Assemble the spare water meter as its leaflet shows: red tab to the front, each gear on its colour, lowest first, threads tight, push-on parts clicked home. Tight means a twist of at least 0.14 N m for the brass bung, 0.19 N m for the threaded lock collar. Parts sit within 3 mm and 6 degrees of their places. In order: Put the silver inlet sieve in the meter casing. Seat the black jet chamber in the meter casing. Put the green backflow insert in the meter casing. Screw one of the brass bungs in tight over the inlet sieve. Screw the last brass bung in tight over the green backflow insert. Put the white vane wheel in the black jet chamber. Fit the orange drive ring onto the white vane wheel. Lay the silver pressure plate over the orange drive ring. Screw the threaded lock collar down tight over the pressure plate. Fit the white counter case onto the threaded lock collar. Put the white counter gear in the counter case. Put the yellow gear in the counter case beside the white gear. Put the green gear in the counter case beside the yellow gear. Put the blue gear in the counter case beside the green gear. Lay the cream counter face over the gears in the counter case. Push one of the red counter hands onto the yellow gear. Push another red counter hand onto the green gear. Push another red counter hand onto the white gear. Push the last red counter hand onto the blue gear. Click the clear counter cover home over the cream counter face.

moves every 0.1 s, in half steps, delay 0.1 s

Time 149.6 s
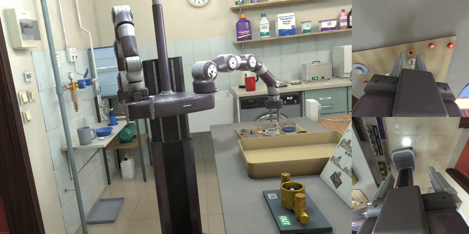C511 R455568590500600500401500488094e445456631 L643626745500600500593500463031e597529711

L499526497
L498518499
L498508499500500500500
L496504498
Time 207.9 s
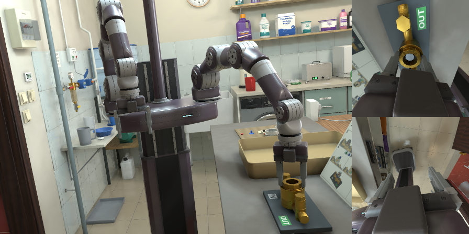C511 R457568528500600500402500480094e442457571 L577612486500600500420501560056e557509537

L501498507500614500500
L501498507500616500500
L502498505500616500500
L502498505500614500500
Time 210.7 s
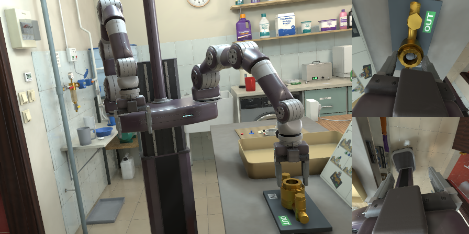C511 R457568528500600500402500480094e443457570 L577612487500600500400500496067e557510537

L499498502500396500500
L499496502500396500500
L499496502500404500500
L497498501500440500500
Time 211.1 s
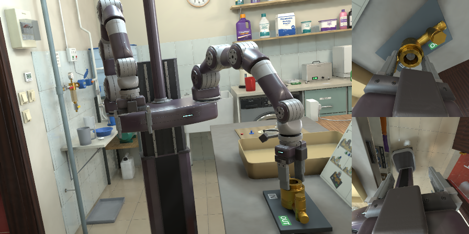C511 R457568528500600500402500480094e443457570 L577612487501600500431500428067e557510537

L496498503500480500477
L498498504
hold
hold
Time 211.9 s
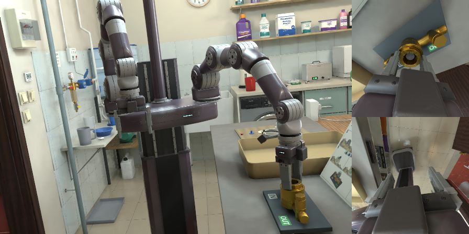C511 R457568528500600500402500480094e442457571 L577612487501600500414500448056e557510537

L501498503500618500500
L501498503500620500500
L500498504500618500500
L500498504500618500500
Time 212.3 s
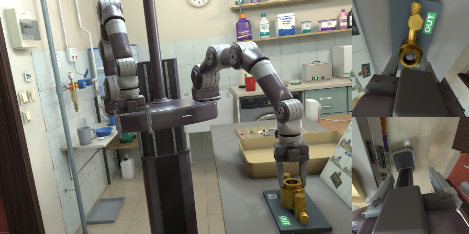C511 R457568528500600500402500480094e442457571 L577612487500600500406500534056e557510537

L500498504500618500500
L500498504500620500500
L498498504500618500500
L498498504500618500500
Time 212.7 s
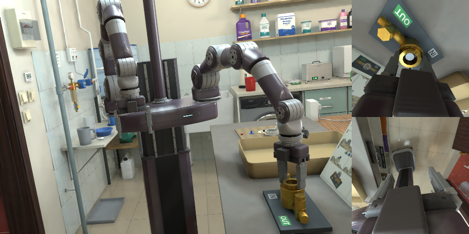C511 R457568528500600500402500480094e442457571 L577612486500600500466500594056e557510537

L498498504500620500500
L500498504500618500500
L500498504500610500500
L500498504500570500500
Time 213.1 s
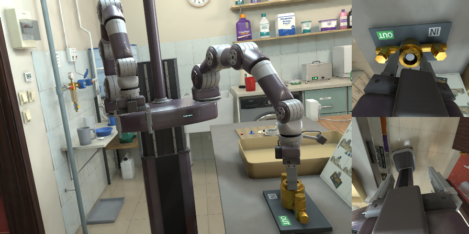C511 R457568528500600500402500480094e442457571 L577612486500600500549500587056e557510537

L500498504500528500500
hold
hold
L500498504500502500511
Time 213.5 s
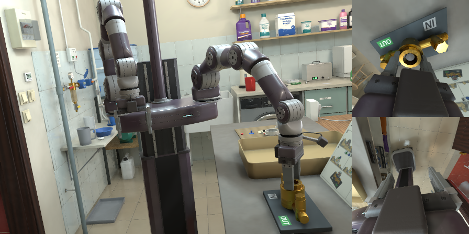C511 R457568528500600500402500480094e442457571 L577612486500600500559500581056e557510537

hold
hold
hold
L497494501
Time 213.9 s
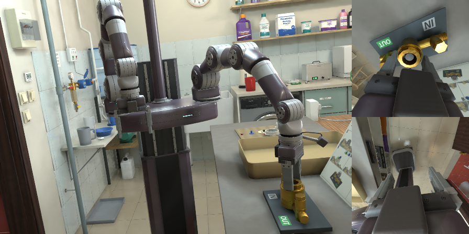C511 R457568528500600500402500480094e443457570 L577612487500600500559500581067e558510537

L498472504
L503450515498498499500
L516456556498492499500
L530476599500482500500
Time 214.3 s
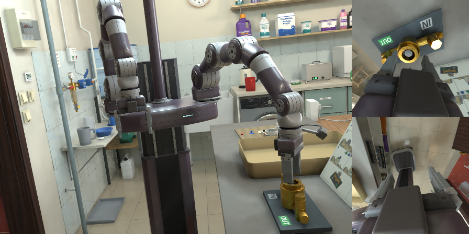C511 R457568528500600500402500480094e443457570 L579605492500600499557500582067e558501541

L539492620502472501500
L542502628502462501500
L542506628502450501500
L540504627503440499500
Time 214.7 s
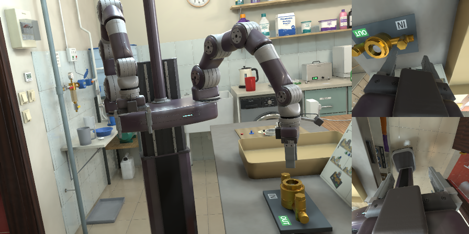C511 R457568528500600500402500480094e443457570 L588605518500600499532501595067e565491554

L540504627503434499500
Re500502500 L541504629503432499517e544476559
L541504629502428501500
L542504628502426501500
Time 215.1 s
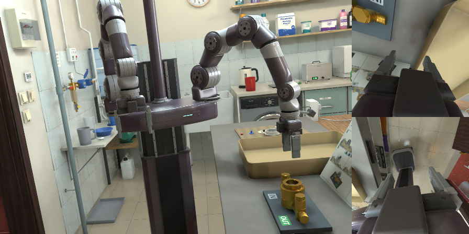C511 R457568528500600500402500480094e442457570 L598605545500600499482501598084e574485567

L539506629503424499500
L539504629503424499500
L536504629503422499500
L534504630503422499500
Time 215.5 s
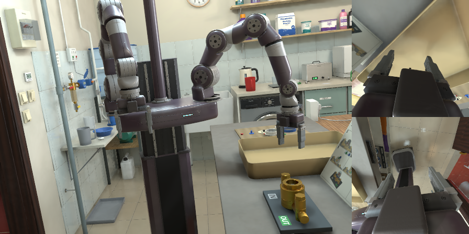C511 R457568528500600500402500480094e443457570 L607607572500600499431501573084e583484584

L528504632503424499500
L527504631503424499500
L521504633503424499500
L519506634502424501500
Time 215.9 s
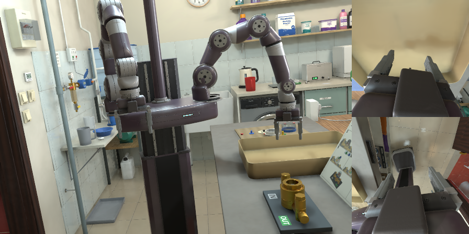C511 R457568528500600500402500480094e442457570 L614608600500600499403501524084e588485603

L514504634502424501500
L511504634504422500500
L507504634504424500500
L507504634503424499500
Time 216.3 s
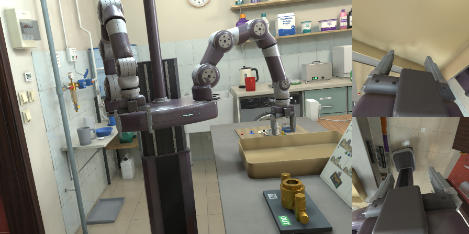C511 R457568528500600500402500480094e442457570 L617609628500600499405500468084e588488622

L507504634503426499500
L507506634502430501500
L507506634502432501500
L509506635504434500500
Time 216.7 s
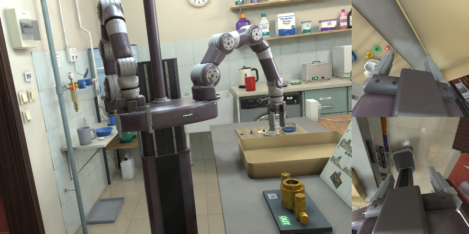C511 R457568528500600500402500480094e442457570 L619611657500600498435499424084e586493640

L508508633504440500500
L508510633503446499500
L509514631503458499500
L507520621503470499500
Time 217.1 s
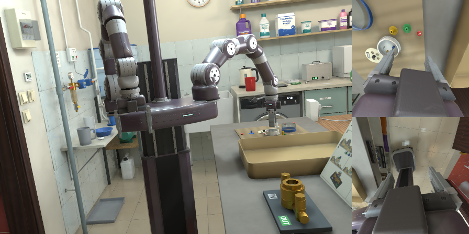C511 R457568529500600500402500480094e442457570 L621613686500600499469499405084e584505655

L505532590503480499500
L502538553503490499500
L501524523
L499508506
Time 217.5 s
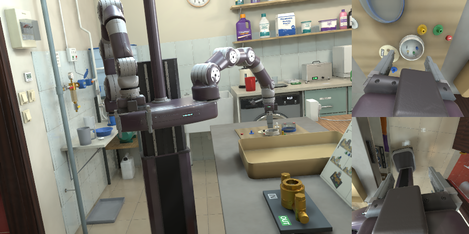C511 R457568529500600500402500480094e442457570 L622620699500600499478499402084e584517662

hold
hold
hold
hold
L500498496
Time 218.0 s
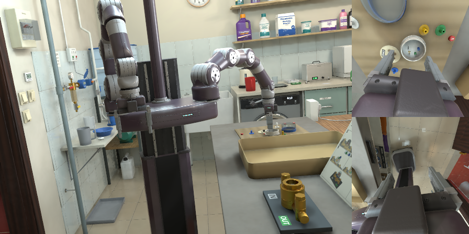C511 R457568529500600500402500480094e442457570 L622620699500600500478500402084e584517662

hold
L500498496
hold
hold
hold
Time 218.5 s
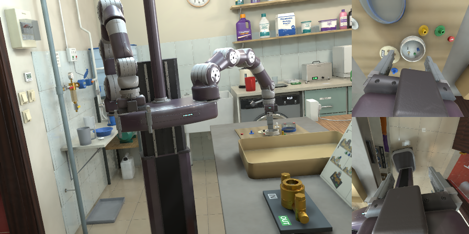C511 R457568529500600500402500480094e442457570 L623620699500600500478500402084e584517662

L503500495
L506504489
L507510490
L506518492
L503522495
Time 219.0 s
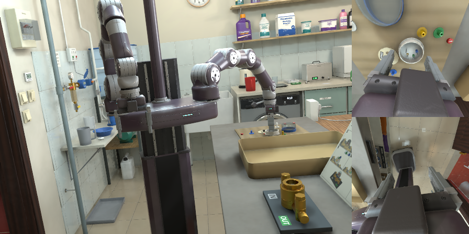C511 R457568529500600500402500480094e442457570 L624623697500600500478500402084e585520661

L499524497
L498518499
L499512497
L499506497
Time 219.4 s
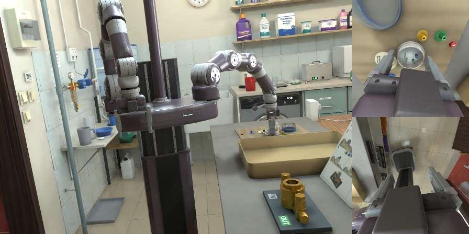C511 R457568529500600500402500480094e442457570 L624627697500600500478500402084e586524661

hold
hold
L498498499500500500476
hold
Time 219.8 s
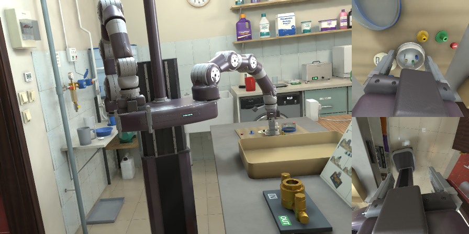C511 R457568529500600500402500480094e442457570 L624628697500600500478500402083e586524661

hold
hold
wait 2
L497470496
L497442492
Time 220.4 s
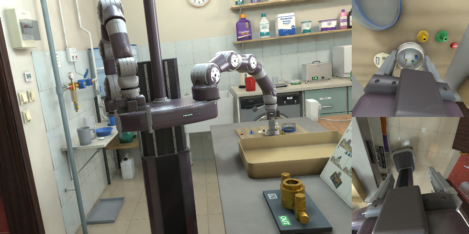C511 R457568529500600500402500480094e442457570 L624626697500600500478500402071e585522661

L496420464500504500500
L491418430499508502500
L488436397499506502500
L487464374
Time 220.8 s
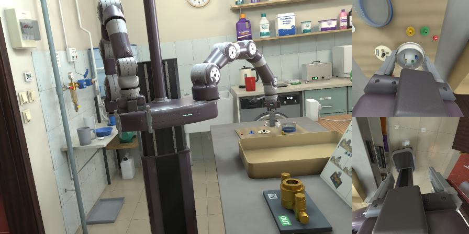C511 R457568529500600500402500480094e442457570 L623611684501600501475501403071e585503653

L488480363497494501500
L488484363497488501500
L487484365497486501500
L485486364497488501500
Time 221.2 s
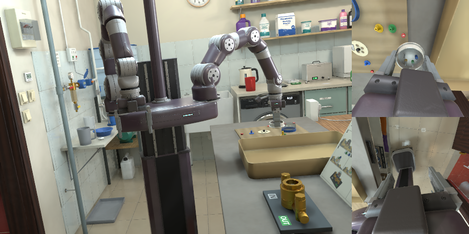C511 R457568528500600500402500480094e443457570 L620608655501600501482501402071e586491637

L486490362497490501500
L486492362497492501500
L486492362497494501500
L485492364
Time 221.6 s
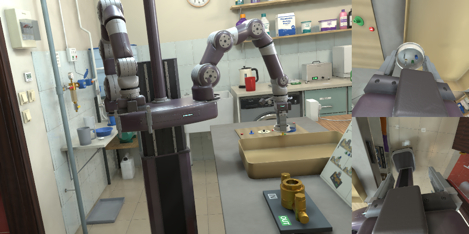C511 R457568528500600500402500480094e443457570 L617606626500600501488501401071e587485620

L484492366
L482492365
L478492365
L475492365
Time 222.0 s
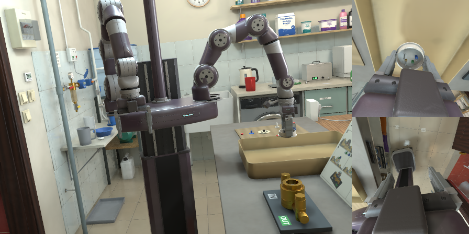C511 R457568528500600500402500480094e443457570 L614604597500600501488501401071e585483601

L470494367
L465492367
L463492368
L459492371497500501500
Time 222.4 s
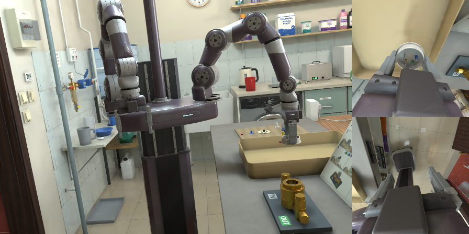C511 R457568528500600500402500480094e443457570 L607603569501600501488501401071e580482582

L455492370
L455492370497496501500
L455490370497494501500
L454492372497492501500
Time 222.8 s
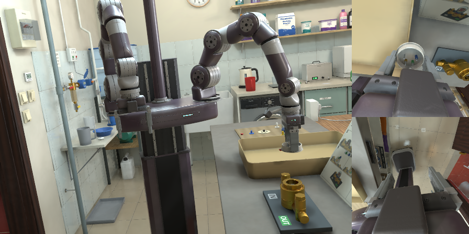C511 R457568528500600500402500480094e443457570 L597602541501600501491501400071e572484566

L454492372497490501500
L454492372497490501500
L454490372497490501500
L454490372497492501500
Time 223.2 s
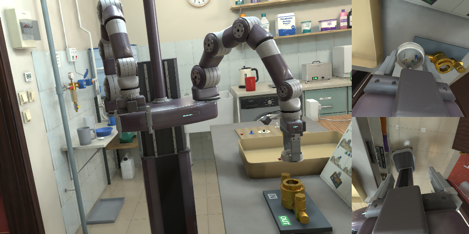C511 R457568528500600500402500480094e443457570 L587601514500600501498501400071e564490552

L455494373497502501500
L458498381497510501500
L467512408496510500500
L477524441496508500500
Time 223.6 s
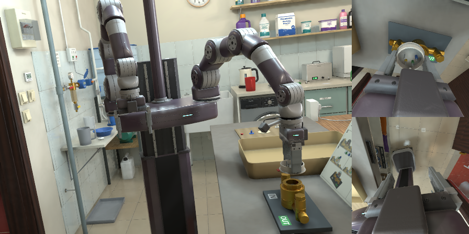C511 R457568528500600500402500480094e442457571 L579602490500600501495501400071e558501541

L488516471
L496504491
hold
hold
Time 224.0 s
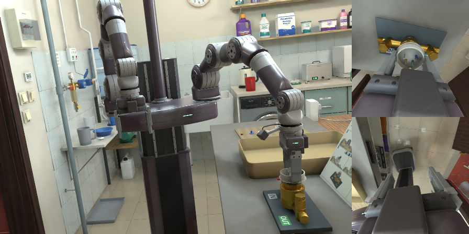C511 R457568528500600500402500480094e442457571 L577604486500600500493500400071e557505539

hold
hold
hold
L498496504
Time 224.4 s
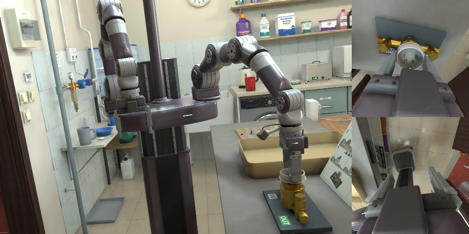C511 R457568528500600500402500480094e442457571 L577604486500600500493500400071e557505538

L499496506
hold
hold
hold
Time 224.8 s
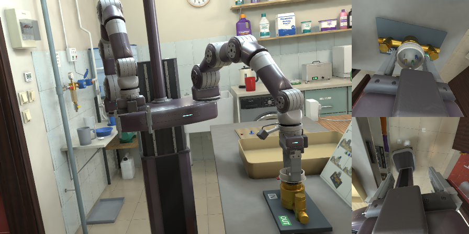C511 R457568528500600500402500480094e442457571 L577604486500600500493500400071e557504539

L497500501
L497504501
L497504501
L497502501
L499502502
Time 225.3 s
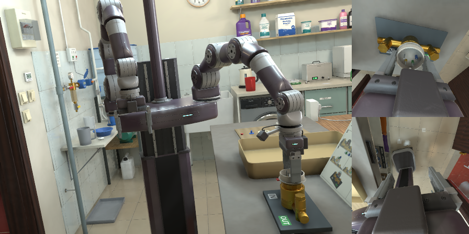C511 R457568528500600500402500480094e442457571 L577605486500600500493500400071e557505538

L499502502
hold
hold
L499506502
L499514502
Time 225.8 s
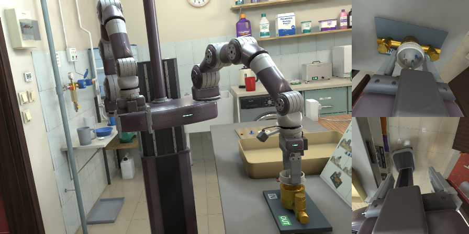C511 R457568528500600500402500480094e442457571 L577606486500600500493500400071e557506538

L499520502
L500520500
L499516502
L499520502
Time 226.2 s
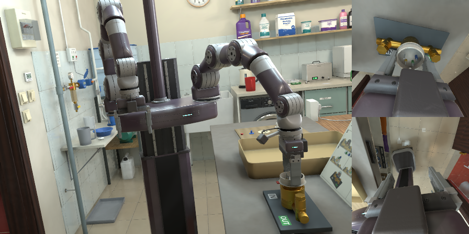C511 R457568528500600500402500480094e443457570 L577608486500600500493500400071e557507538

hold
hold
hold
L499510502
L499502502
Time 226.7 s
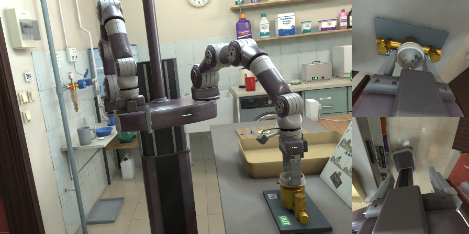C511 R457568529500600500402500480094e443457570 L577608486500600500493500400071e557507538

L499498502
L497494501
hold
hold
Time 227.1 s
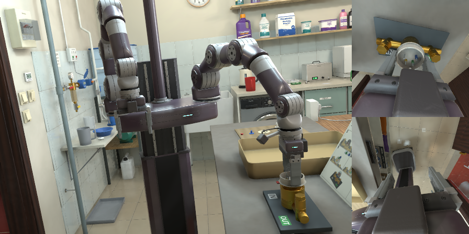C511 R457568528500600500402500480094e442457571 L577608486500600500493500400071e557506538

hold
L498496504
hold
L498496504500500500500
hold
L497498501500500500513
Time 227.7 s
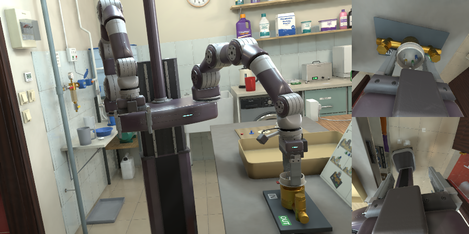C511 R457568528500600500402500480094e442457571 L577608486500600500493500400071e557506538

hold
hold
L498498504
L499496502
L501476503
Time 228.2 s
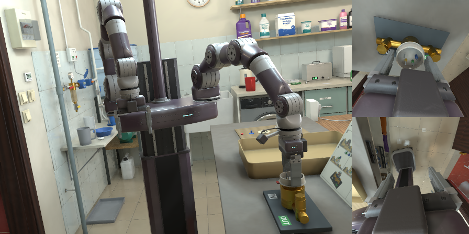C511 R457568528500600500402500480094e442457571 L577607486500600500493500400084e557506538

L502450505
L511446540500494500500
L523460582502486501460
L532478611502480501460
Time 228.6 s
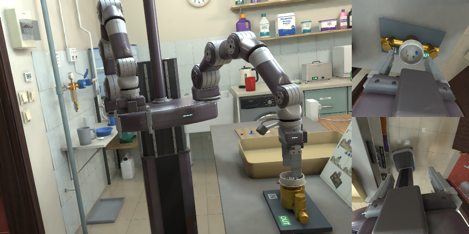C511 R457568528500600500402500480094e442457571 L579599492500600499496499400084e558495544

L538490626500474500460
L539498629502472501474
L537500628502470501500
L536500629503468499500
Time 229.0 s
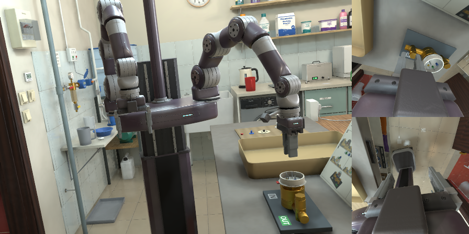C511 R457568528500600500402500480094e443457570 L588597518500600499515499401022e564484558

L536500629503466499500
L539500629503462499500
L539500629503460499500
L536500629502458501500
